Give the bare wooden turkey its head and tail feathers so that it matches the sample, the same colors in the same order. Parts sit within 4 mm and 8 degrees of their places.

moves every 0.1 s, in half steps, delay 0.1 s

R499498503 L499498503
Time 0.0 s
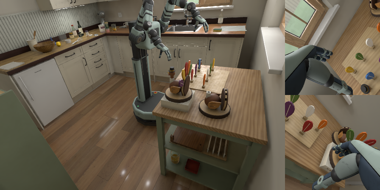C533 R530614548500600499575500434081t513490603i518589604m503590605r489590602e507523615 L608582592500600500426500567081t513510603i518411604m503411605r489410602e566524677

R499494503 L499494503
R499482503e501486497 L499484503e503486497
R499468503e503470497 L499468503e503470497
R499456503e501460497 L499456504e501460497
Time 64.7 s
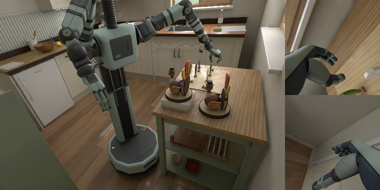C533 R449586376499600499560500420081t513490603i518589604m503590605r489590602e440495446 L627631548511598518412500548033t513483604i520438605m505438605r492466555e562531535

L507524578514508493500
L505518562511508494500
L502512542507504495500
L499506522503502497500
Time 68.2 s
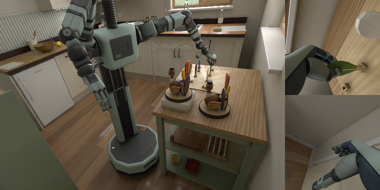C533 R449586376499600499560500420081t513490603i518589604m503590605r489590602e440495446 L629644563516595526415500552003t513470604i519453605m505455605r492466553e565545544

L495426474491498503500r500500498
L494432453484494508500
L494452430475492513500i498506498r500500498
L494470417469492515500
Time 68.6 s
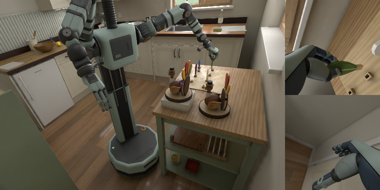C533 R449586376499600499560500420081t513490603i518589604m503590605r489590602e440495446 L628629555511598517413501550003t513470604i521454605m505455605r492466551e563534539

L493478415469490513500r500500498
L493480415469490513500
L493482415467492514500
L491484414467492516500r500499499
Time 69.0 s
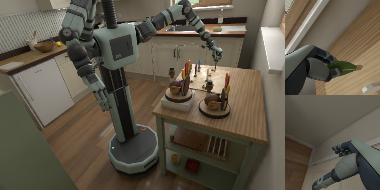C533 R449586376499600499560500420081t513490603i518589604m503590605r489590602e440495446 L626625533498599490409503542003t513470604i520453605m505455605r492466549e561529538

L491484416469490515500
L493484415469490513500
L493484413467490514500
L491486414467490516500r500499499
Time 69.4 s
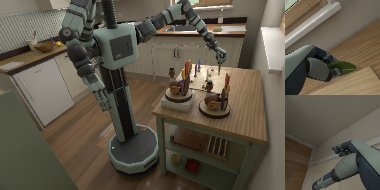C533 R449586376499600499560500420081t513490603i518589604m503590605r489590602e440495446 L625622516490595469407502536003t513470604i520453605m505455605r492465548e561528538

L491488414469492513500
L488496413472492512500
L484510414478494510500
L481522422485496505500
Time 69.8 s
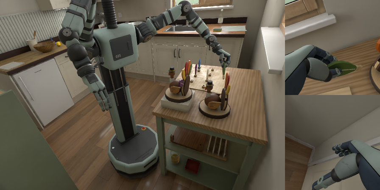C533 R449586376499600499560500420081t513490603i518589604m503590605r489590602e440495446 L623621493482583447404498530003t513470604i520453605m505455605r492464547e562532538

L480528439492498503500
L483524457496498501500
L488514472
L491506486
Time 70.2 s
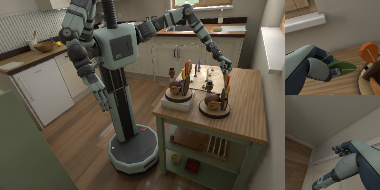C533 R449586376499600499560500420081t513490603i518589604m503590605r489590602e440495446 L620627482482580444404498528003t513470604i520453605m505455605r492464547e564535534

L494502496
hold
hold
hold
L496498499500506494500
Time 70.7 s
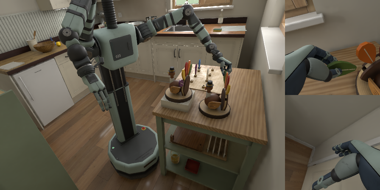C533 R449586376499600499560500420081t513490603i518589604m503590605r489590602e440495446 L619627482482581444404498528003t513470604i520453605m505455605r492464547e564536533

L495498498499516485500
L496498495498520484500
L495500493500514487500
L495502493499508492500
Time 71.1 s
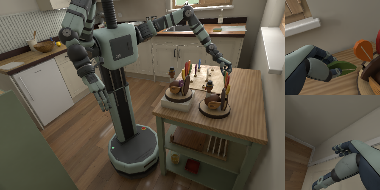C533 R449586376499600499560500420081t513490603i518589604m503590605r489590602e440495446 L619627481483582445407506537003t513470604i520453605m505455605r492464547e565538533

L493504492
L493504492
L493502492
L495502493
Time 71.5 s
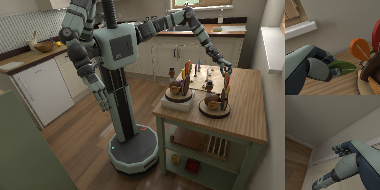C533 R449586376499600499560500420081t513490603i518589604m503590605r489590602e440495446 L618629479484582445409509540003t513470604i520453605m505455605r492464547e565540532

L495504493
L495504493t500487495m499509495
L494502494
L494502494
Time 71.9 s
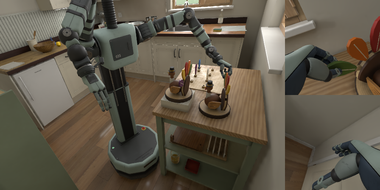C533 R449586376499600499560500420081t513490603i518589604m503590605r489590602e440495446 L618630478484582445409509540003t513470604i520453605m505455605r492464547e565540531

L493504492
L495504491
L495504493
L495504493
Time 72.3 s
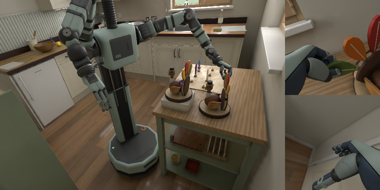C533 R449586376499600499560500420081t513490603i518589604m503590605r489590602e440495446 L617631476484582445409509540003t513470604i520454605m504456605r492464547e566541530

L494504494
L494500496
L495498498
hold
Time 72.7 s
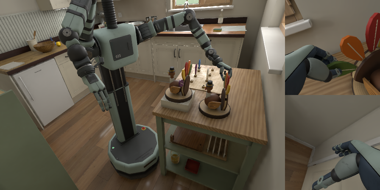C533 R449586376499600499560500420081t513490603i518589604m503590605r489590602e440495446 L617632474484582445409509540003t513470604i520454605m504456605r492464547e566542529

hold
Lt500493498i500503499m500504498
Lt501500500i500500501m500501500
Lt500501500i500499500m500499500
hold
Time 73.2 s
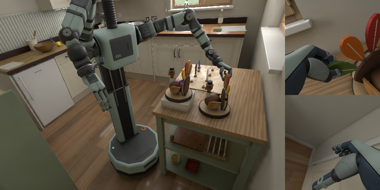C533 R449586376499600499560500420081t513490603i518589604m503590605r489590602e440495446 L617632474484582445409509540006t513472605i520453606m504455605r492464547e566542529

Lt500500499i500499499m500499500
Lt500501500i500498500m500498500
L498498501t500505500i500494500m500494500
Lt500509500i500491500m500489500r500501504
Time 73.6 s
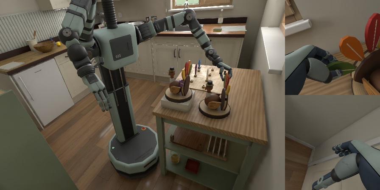C533 R449586376499600499560500420081t513490603i518589604m503590605r489590602e440495446 L617633474484582445409509540010t513474604i520451605m504452605r492464547e566542529

Lt500511500i500489500m501487500
Lt500508500i500491500m501489500r500500505
Lt500503500r500501505
hold
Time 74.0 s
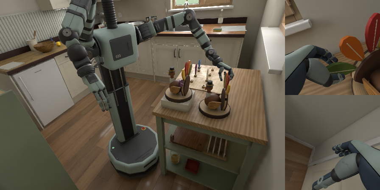C533 R449586376499600499560500420081t513490603i518589604m503590605r489590602e440495446 L617633474484582445409509540032t513483604i520439605m505439605r492465552e566542529

Lr500501503
hold
L499486509
L504464522
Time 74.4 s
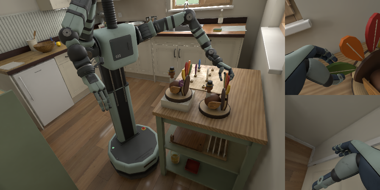C533 R449586376499600499560500420081t513490603i518589604m503590605r489590602e440495446 L617632474484582445409509540032t513483604i520439605m505438605r492466555e566542529

L503442537502500499500
L498428549
L490440567506502498500
L478476588512504498500
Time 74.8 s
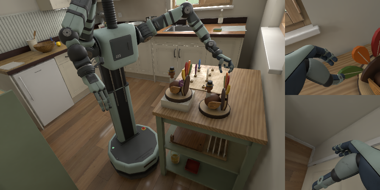C533 R449586376499600499560500420081t513490603i518589604m503590605r489590602e440495446 L617619486485584447409509541032t513483604i520439605m505438605r492466555e562530536

L474506599516504497500
L473518603516504497500
L473520603516506497500
L473522603515506495500
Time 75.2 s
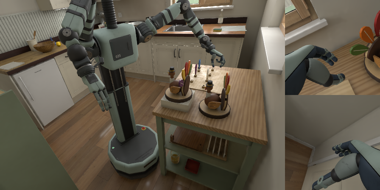C533 R449586376499600499560500420081t513490603i518589604m503590605r489590602e440495446 L613621506486589456410507544032t513483604i520439605m505438605r492466555e560527541

L470522602515504495500
L470522602516504497500
L472522601516506497500
L472524601513506495500
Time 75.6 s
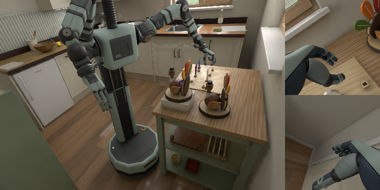C533 R449586376499600499560500420081t513490603i518589604m503590605r489590602e440495446 L607627529488594468412505548032t513483604i520439605m505438605r492466555e559528546

L472524601513504495500
L473524603516504497500
L474522599516504497500
L475520590513504495500
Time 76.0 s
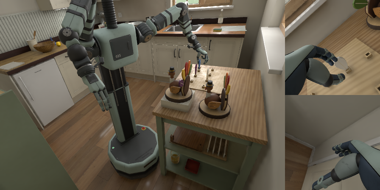C533 R449586376499600499560500420081t513490603i518589604m503590605r489590602e440495446 L602633552490597479414502551032t513483604i520439605m505438605r492466555e559534553

L477518574511502496500
L484512550508502497500
L491506529504502499500
hold
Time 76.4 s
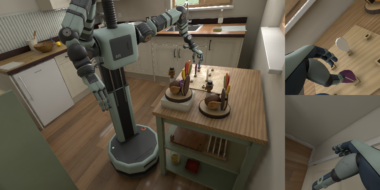C533 R449586376499600499560500420081t513490603i518589604m503590605r489590602e440495446 L598636566492599486415500553032t513483604i520439605m505438605r492466555e559539559

L496498501
hold
hold
L496514501500498500500t500497500i500503500m500503500
L499532503t500495500i500505500m500505500
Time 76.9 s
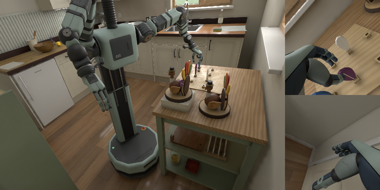C533 R449586376499600499560500420081t513490603i518589604m503590605r489590602e440495446 L598637567492599486415500553032t513483604i520439605m505438605r492466555e559540560

L499542503
L498544501t500496500i500505500m500505500
L498536501502498499500t500497500i500505500m500505500
L498524501t500497500i500505500m501505500
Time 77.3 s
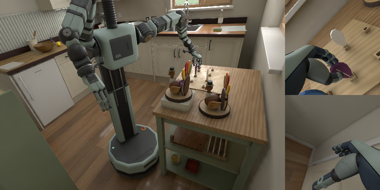C533 R449586376499600499560500420081t513490603i518589604m503590605r489590602e440495446 L598647567491599486415500552020t513477604i520445605m505445605r492466555e558547564

L496510499t500497500i500505500m501505500
Lt500496500i500505500m500505500
L498498501t500496500i500505500m500505500
Lt500496500i500505500m500505500
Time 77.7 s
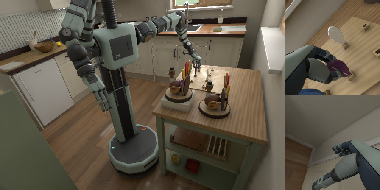C533 R449586376499600499560500420081t513490603i518589604m503590605r489590602e440495446 L598649567492599487415500552012t513474604i520450605m505450605r492466555e558548564

Lt500496500i500505500m500505500
Lt500496500i500506500m500505500
Lt500498499i500502499m500501499
Lt500492497i499503498m500503498r500500499
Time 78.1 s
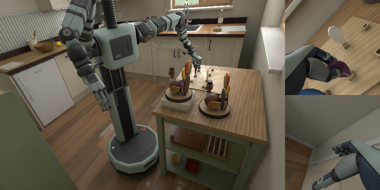C533 R449586376499600499560500420081t513490603i518589604m503590605r489590602e440495446 L598649567492599487415500552005t513472605i521455607m506454606r492466555e558548564

L497496499t501486495i498505496m499505496r500500497
L497480499t502485495i498505497m499506497
L496460501t502485495i498507497m499507497
L496436501r500500498e500456481
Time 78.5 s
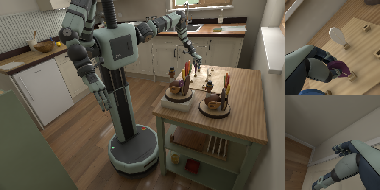C533 R449586376499600499560500420081t513490603i518589604m503590605r489590602e440495446 L599646567492599487415500552004t513470604i520454605m505454605r492466553e558547563

L497416499t501487496r500500498
L497406499i499508497r500500498
L496404501
L496406501r500500498
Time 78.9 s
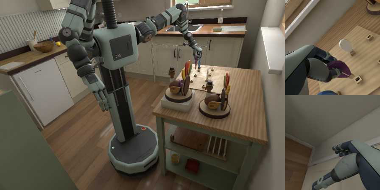C533 R449586376499600499560500420081t513490603i518589604m503590605r489590602e440495446 L598628567492599487414500552003t513471604i520455606m505455605r492466551e558535557

L498412501
L498424501e478452493
L496434501r500499498e475456501
L496450501e482470498
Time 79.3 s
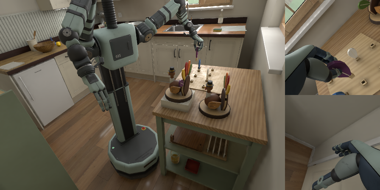C533 R449586376499600499560500420081t513490603i518589604m503590605r489590602e440495446 L599610567492599487415500552003t513471604i520455605m505455605r492466549e555524553

L496464501
L498480501
Lr499499499
hold
